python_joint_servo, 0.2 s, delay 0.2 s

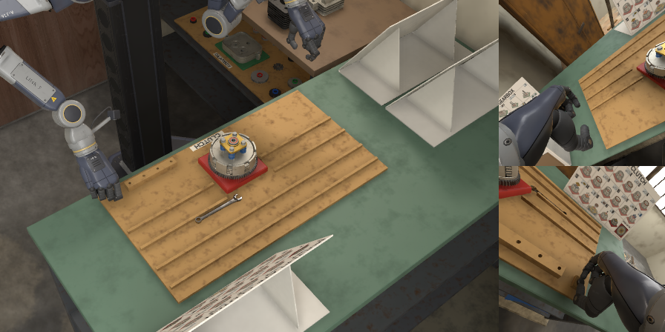R joints 92 78 -145 108 -11 -26 91, 344 -343 21, 4 0 -100, 100 0 4, 3, tips 18 33 106, 19 59 109, 6 44 68, -10 40 61, -21 39 55. L joints -5 3 26 136 12 -102 -15, 362 258 202, 0 0 -100, -100 -1 0, 24, tips 16 -20 106, 16 -74 108, 6 -44 74, -10 -40 66, -22 -39 59. Torso joints 633. Base. Camera 1306 -699 1303, -49 42 -76, 61 79 3
right.servo_j([1.613, 1.357, -2.537, 1.877, -0.193, -0.457, 1.591])
right.gripper.move(0.003)
right.move_thumb(0.018, 0.033, 0.106)
right.move_index(0.019, 0.059, 0.109)
right.move_middle(0.006, 0.044, 0.068)
right.move_ring(-0.010, 0.040, 0.061)
right.move_little(-0.021, 0.039, 0.055)
left.servo_j([-0.087, 0.047, 0.459, 2.366, 0.208, -1.789, -0.262])
left.gripper.move(0.024)
left.move_thumb(0.016, -0.020, 0.106)
left.move_index(0.016, -0.074, 0.108)
left.move_middle(0.006, -0.044, 0.074)
left.move_ring(-0.010, -0.040, 0.066)
left.move_little(-0.022, -0.039, 0.059)
torso.move(0.633)
base.move(0.000, 0.000, 0.000)

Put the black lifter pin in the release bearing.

right.servo_j([1.610, 1.397, -2.528, 1.916, -0.166, -0.464, 1.589])
right.gripper.move(0.000)
right.move_thumb(0.018, 0.035, 0.105)
right.move_index(0.019, 0.054, 0.106)
right.move_middle(0.006, 0.044, 0.065)
right.move_ring(-0.010, 0.041, 0.059)
right.move_little(-0.021, 0.040, 0.053)
left.servo_j([-0.087, 0.047, 0.459, 2.367, 0.209, -1.789, -0.262])
left.move_ring(-0.010, -0.041, 0.066)
left.move_little(-0.021, -0.039, 0.060)
